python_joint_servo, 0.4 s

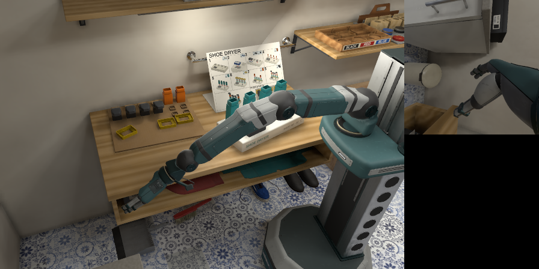R joints -6 74 48 -1 -54, 899 63 862, 54 -44 -72, 69 72 9, 93, tips 15 -7 124, 24 101 125, 6 100 125. Torso joints 628. Base. Camera 857 848 1751, -18 -76 -62, -97 22 1
arm.servo_j([-0.097, 1.294, 0.835, -0.015, -0.941])
arm.gripper.move(0.093)
arm.move_thumb(0.015, -0.007, 0.124)
arm.move_index(0.024, 0.101, 0.125)
arm.move_middle(0.006, 0.100, 0.125)
torso.move(0.628)
base.move(0.000, 0.000, 0.000)

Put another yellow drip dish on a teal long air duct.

arm.servo_j([-0.097, 1.291, 0.840, -0.018, -0.941])
arm.move_index(0.023, 0.101, 0.125)
arm.move_middle(0.006, 0.101, 0.125)
base.move(0.022, 0.000, -0.007)
